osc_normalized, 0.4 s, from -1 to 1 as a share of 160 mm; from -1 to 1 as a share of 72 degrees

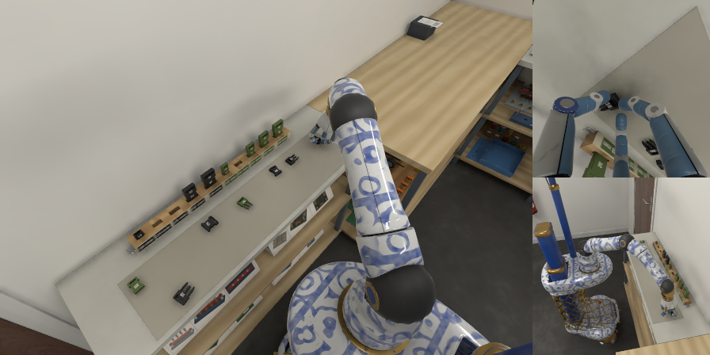R 518 -447 25, 20 -4 -98, -34 93 -11, 22, tips 0 -27 146, 3 2 144, -23 13 147. Base. Camera 101 283 793, 45 -45 -77, -73 -69 -2

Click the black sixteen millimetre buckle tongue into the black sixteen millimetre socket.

[0.003, -0.001, -0.060, 0.000, 0.000, 0.000, 0.69, 0.000, 0.000, 0.000, 0.000, 0.000, 0.000, 0.000, 0.000, 0.000, 0.000, 0.000, 0.000]
